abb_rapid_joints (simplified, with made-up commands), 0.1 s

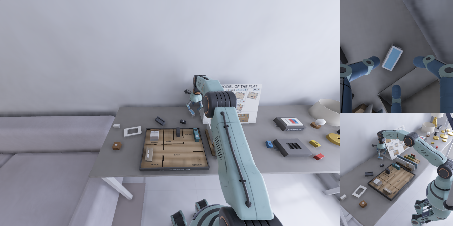R joints 21 57 44 3 65 66, 645 -253 80, 10 -4 -99, 4 -100 5, 66, tips 0 -41 146, 35 21 146, -35 21 146. Torso joints 260. Base. Camera 51 181 692, 67 -26 -69, -36 -93 0
MoveAbsJ [20.9,56.8,44.4,3.2,64.6,65.6], v10, fine, tool0;
g_MoveTo 65.8;
Set_thumb [0.0,-40.7,146.5];
Set_index [35.3,20.7,146.2];
Set_middle [-35.5,20.5,146.5];
Set_torso [259.6];
Set_base [0.0,0.0,0.0];

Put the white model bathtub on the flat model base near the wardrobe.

MoveAbsJ [20.9,58.4,45.3,3.2,61.7,65.3], v200, fine, tool0;
g_MoveTo 66.2;
Set_thumb [0.0,-40.8,146.4];
Set_index [34.8,20.7,146.1];
Set_middle [-35.2,20.0,146.4];
Set_base [0.1,0.1,0.0];
